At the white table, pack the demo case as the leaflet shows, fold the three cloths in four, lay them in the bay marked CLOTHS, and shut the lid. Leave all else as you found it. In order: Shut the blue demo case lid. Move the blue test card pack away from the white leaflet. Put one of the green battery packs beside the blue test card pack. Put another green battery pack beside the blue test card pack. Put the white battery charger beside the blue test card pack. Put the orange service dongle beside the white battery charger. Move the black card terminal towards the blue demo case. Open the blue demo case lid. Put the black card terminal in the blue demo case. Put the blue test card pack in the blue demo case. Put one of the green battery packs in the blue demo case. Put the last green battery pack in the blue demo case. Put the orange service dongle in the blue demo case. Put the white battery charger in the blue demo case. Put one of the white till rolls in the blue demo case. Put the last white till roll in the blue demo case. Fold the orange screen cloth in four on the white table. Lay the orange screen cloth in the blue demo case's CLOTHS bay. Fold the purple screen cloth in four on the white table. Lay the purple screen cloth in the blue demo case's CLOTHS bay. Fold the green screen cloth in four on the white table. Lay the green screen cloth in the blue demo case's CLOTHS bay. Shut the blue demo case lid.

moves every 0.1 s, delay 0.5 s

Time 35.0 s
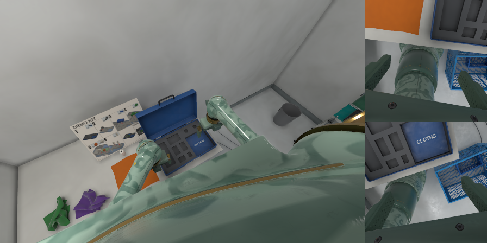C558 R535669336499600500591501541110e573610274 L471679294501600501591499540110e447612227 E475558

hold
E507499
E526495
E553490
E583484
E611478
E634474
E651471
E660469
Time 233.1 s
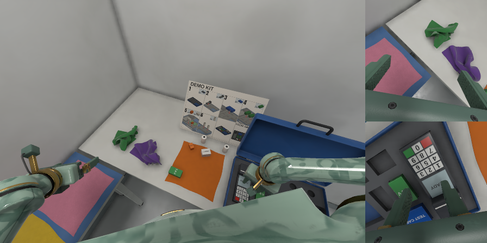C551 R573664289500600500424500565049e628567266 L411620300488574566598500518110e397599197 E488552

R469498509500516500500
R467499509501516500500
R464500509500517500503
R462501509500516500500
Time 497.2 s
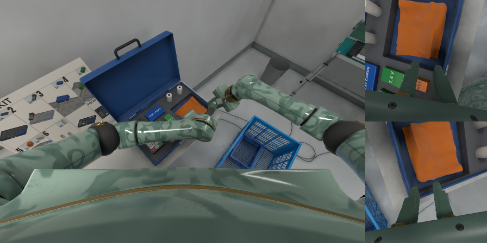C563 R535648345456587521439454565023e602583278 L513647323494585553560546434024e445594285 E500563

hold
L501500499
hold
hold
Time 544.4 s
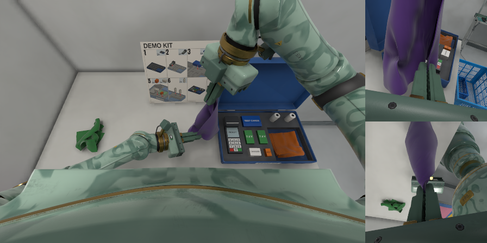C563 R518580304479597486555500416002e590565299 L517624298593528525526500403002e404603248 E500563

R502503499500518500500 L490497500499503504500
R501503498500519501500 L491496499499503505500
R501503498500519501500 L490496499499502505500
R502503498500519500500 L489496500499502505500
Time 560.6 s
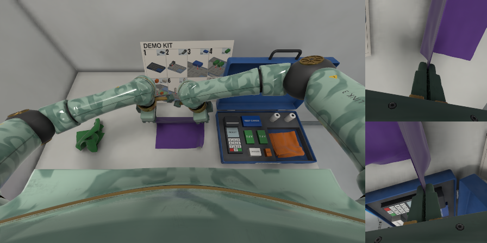C563 R529643324538592509502490599002e572562306 L470644324500600509499509400002e406582287 E500563

R501516485510499503500 L501515486510500500500
R500515486509499503500 L501514486510500500500
R500513486508499502500 L500512486509500500500
R500511487507499502500 L500510486507500500500
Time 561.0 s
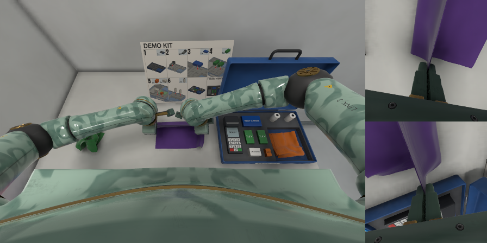C563 R529650319534592520502478598002e574567303 L470651320500598521498521402002e403588279 E500563

R500508488505499502500 L501508488505500500500
R501506489503500501500 L501507490504500500500
R500505491503500501500 L501505491503500500500
R500504494 L500503493502500500500
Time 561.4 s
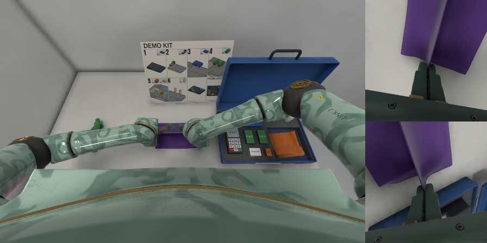C563 R528658312530589535501462593002e575574299 L470658313500593537499537407002e402592272 E500563

R500503495501500500500 L500502495
L500501498501500500500
hold
hold
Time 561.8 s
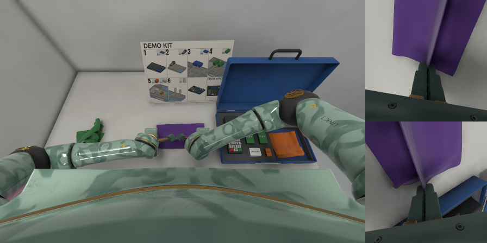C563 R529662307527586543501455589002e575578296 L471662308501590545499545411002e402595267 E500563

R501500498 L500500498
R501500496501500500510 L500500496500500500510
R500499496 L500499496
R500498497500500500518 L500498497501500500510
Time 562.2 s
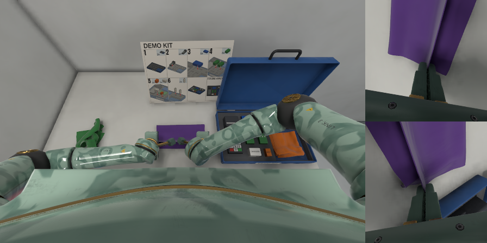C563 R528664305527585545502453588002e574580295 L471663306501589546499546411002e402596266 E500563

R500497497 L500497497
R500496497500500500520 L500496496500500500500
R500493494 L500493494
R500489492 L500489492500500500504
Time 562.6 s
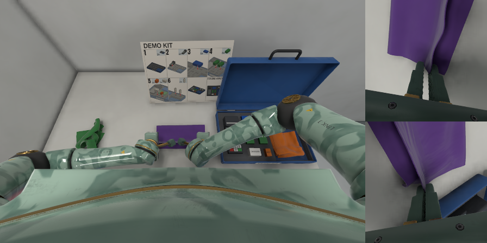C563 R529664304527585545502453588002e575580295 L471664305501589546499546411010e402596265 E500563

R500485490e501496503 L500486490
R500484489e501495504 L500484489
R500490492 L500489493
R500497497500500500503
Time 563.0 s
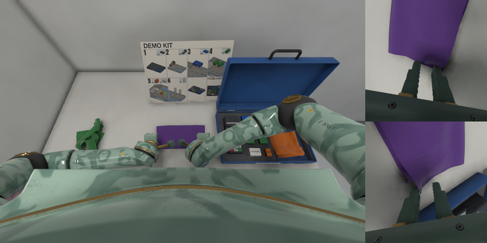C563 R529663303527585545501453588022e575580295 L471662303501588547499547412020e401596264 E500563

hold
hold
hold
hold
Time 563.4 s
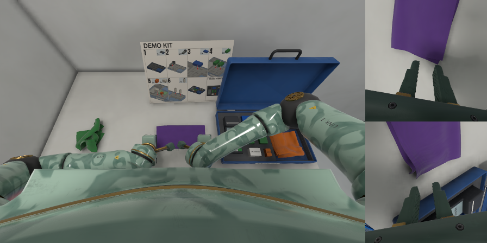C563 R528656298527585545501453588022e576579296 L471656299501588547499547412024e399596262 E500563

R500496501498499501500 L501497500498499499503
R500492502496497502506 L502493500497498498508
R500487503493496503500 L502487500494497495500
R500482504491495505508 L503482501491495493506
R500479506489493506500 L503479501490494493500
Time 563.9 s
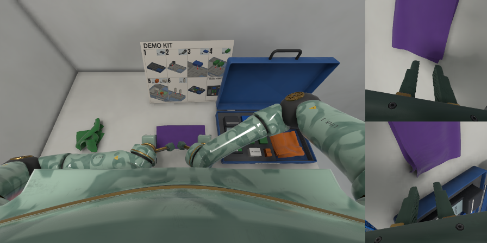C563 R528656298527585545501453588025e576579296 L470656299501588547499547412024e399596262 E500563

R500478507489492506504 L505479501490493492505
R500479509489491506500 L506480502491492492500
R499483510490490505503 L506483503493490492505
R499486512491489504500 L507486504495488492500
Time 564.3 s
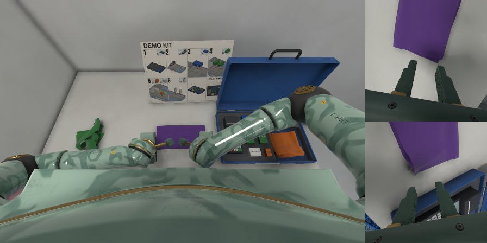C563 R528652299521590539499460592038e579575298 L471651299504591540505540409038e398595262 E500563

R499488514491488503500 L508488504496488492504
R498488515491488503500 L509488504496488492500
R498488515492488503505 L508488505496487492505
R498489515492488503500 L508489505496487492500
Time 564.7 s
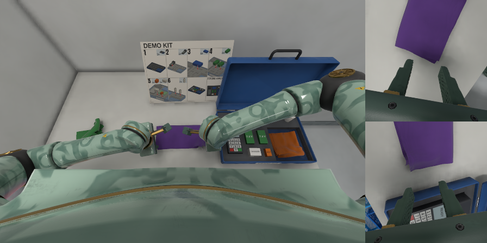C563 R528642302508596525490475596044e590564300 L473642300511595528520525405048e397593265 E500563

R499488515492488504500 L508488504496487492504
R499488514492488504500 L508489504497488493500
R499489512493489503503 L507490504497489494500
R499493508495492502500 L505493503497492495500
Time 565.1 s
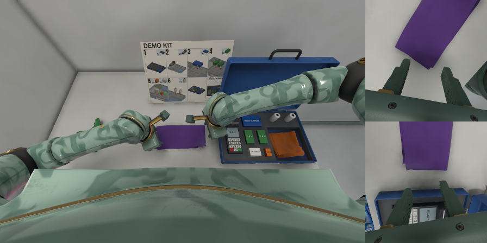C563 R528637309499599513474488596050e595557300 L477637302518596523540515409057e398593266 E500563

R499495506497495501500 L503495501499495497500
hold
hold
R500500499500500500500 L500500500
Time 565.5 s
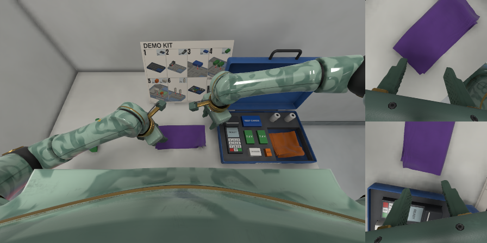C563 R527632315492600500457497590052e598552300 L480632304524595522558504418061e400593267 E500563

hold
B500500501
B499497508
B498492521
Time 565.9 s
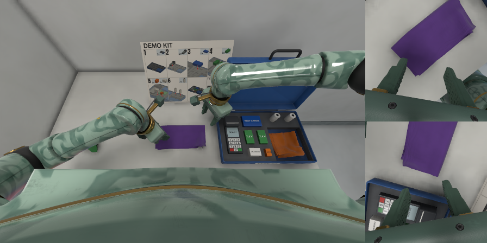C563 R527630318491599495451500587052e597551300 L482630304526594522563500422061e401594268 E500563

B497487536
B495483549
B494480558
B494477565
B494476569
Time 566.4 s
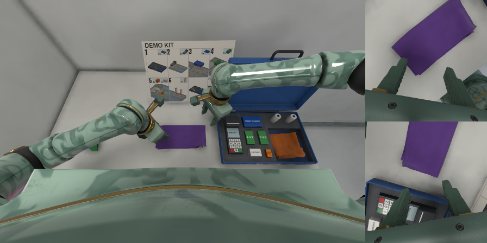C563 R527630317491599495451500587052e598551300 L482630304526594522563500422061e401594267 E500563

B495476569
B495477565
B495480557
B495484548
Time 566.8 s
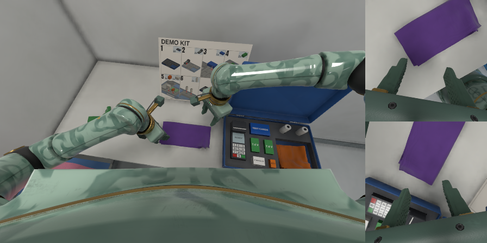C563 R527630317491599495451500587052e598551298 L482630304526594522563500422061e401594271 E500563

B496488535
B498493520
hold
hold
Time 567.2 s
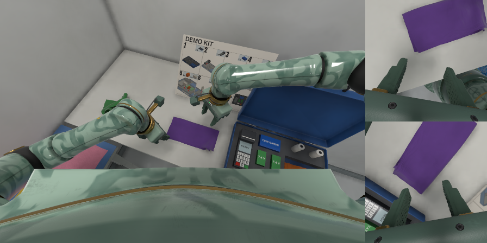C563 R527630317491599495451500587052e598551299 L481630304526594522563500422061e400594270 E500563

hold
hold
hold
hold
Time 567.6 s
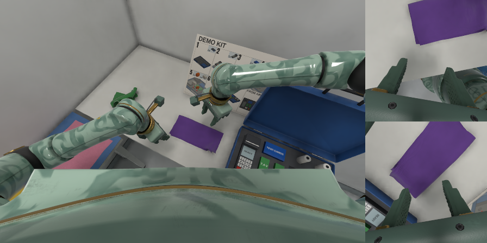C563 R527630318491599495451500587052e597551301 L481630304526594522563500422061e400594268 E500563

hold
R499503501500498500500 L504503500501499499500
R499508501499495501500 L509508500501497499500
R498515503499491501500 L515514502502494498500
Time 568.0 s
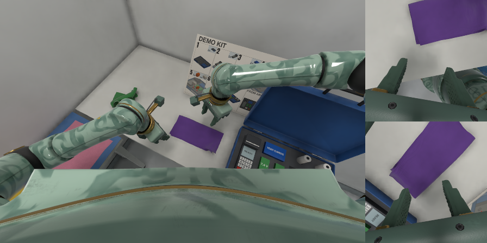C563 R527630317491599495451500587052e597551301 L482630304526594522563500422061e401594268 E500563

R497521505499488501500 L521520503504492497500
R496524506498486502500 L525524503504491497500
R495526506498484502500 L527525503504490496500
R496527506499484502500 L528525502505489496500
R496528506499485502500 L528527502506489496500
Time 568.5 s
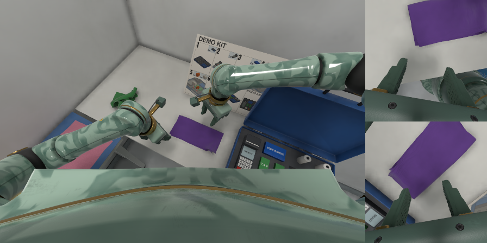C563 R527631318491599495449500586052e597552300 L483631304527594523564500423061e402595267 E500563

R497528505499486501500 L529527501507490495500
R497528505499487501500 L529527501507490495500
R497527504500489500500 L526526500506491496500
R498524503501491500500 L521522499506493496500
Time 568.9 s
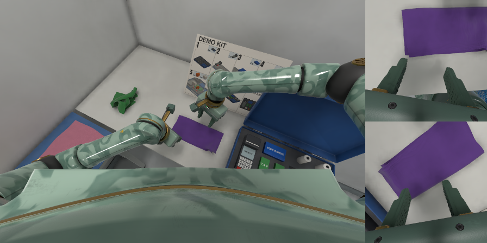C563 R525642321490599489431501573052e592559301 L494642306527591531574500433061e412602262 E500563

R499519502501494500500 L514517499504496497500
R499514501 L507513499502498499500
R499509501 L502510499
R500508500 L500508500
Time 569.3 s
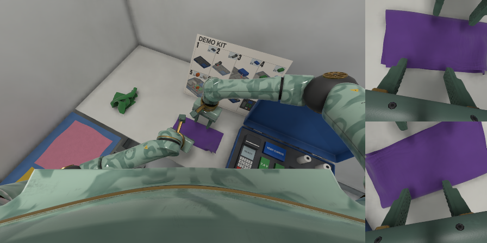C563 R523655323490598485417501555052e585568300 L507654307527586544585501447061e424608257 E500563

R500505500500499500500 L500505500
R500503500 L500503500e498499504
hold
L500501500500500500500
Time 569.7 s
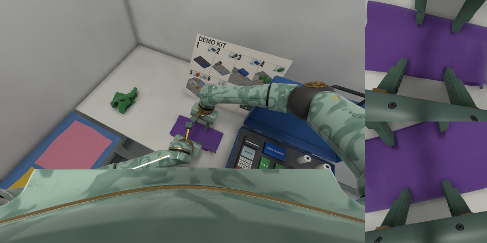C563 R522664324492598484412500547052e579573298 L513662307526582550588500453061e431610254 E500563

hold
hold
R500501501 L500502501
R501501503 L500502502
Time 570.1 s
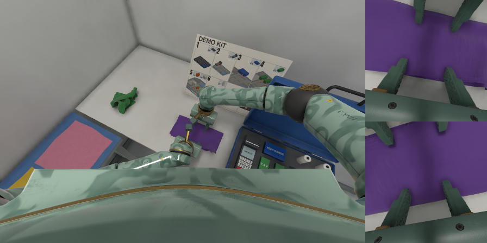C563 R522667324492598484412500547052e578575298 L514665307527582551588500453061e431609255 E500563

R501501504 L500501503
R502501504 L500501505
R502501505 L500502505
R502501505 L499502504
R502501504 L499501504
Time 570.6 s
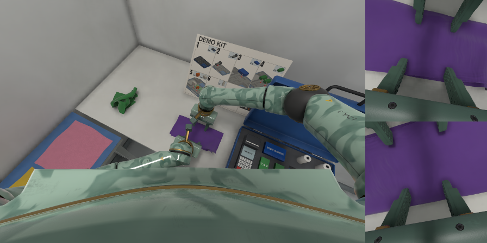C563 R522667325492598484412500547052e578575298 L514665307527582551588500453061e431609255 E500563

R502501505 L499501505
L499498503
R501501501 L499494499
L499495493500498500500
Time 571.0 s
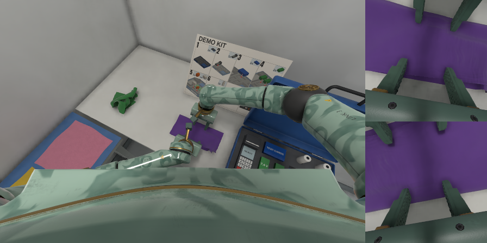C563 R523667326492598484411500547052e577575298 L514665308527582550588500453061e431609256 E500563

L498498488500496500500
L499501491
L500504496
L500506498
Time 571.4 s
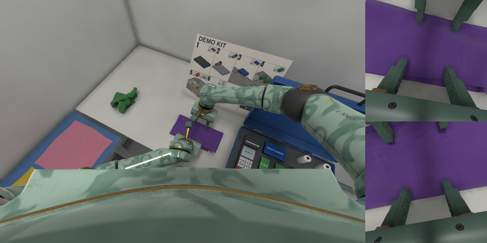C563 R523667327492598484412500547052e577575298 L513664309527582551588500453061e431609256 E500563

L500506499
L500503500
hold
hold
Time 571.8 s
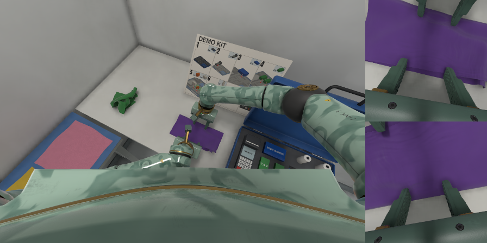C563 R523667327492598484412500547052e577575298 L513664305525582551590500456061e431610253 E500563

L500500500
L500498501
L501498502
L501499502
L501501501
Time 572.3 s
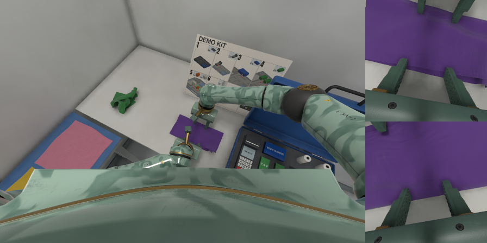C563 R523667327492598484412500547052e577575298 L513665305526582552590500456061e431610252 E500563

L500503501
hold
L500502500
hold
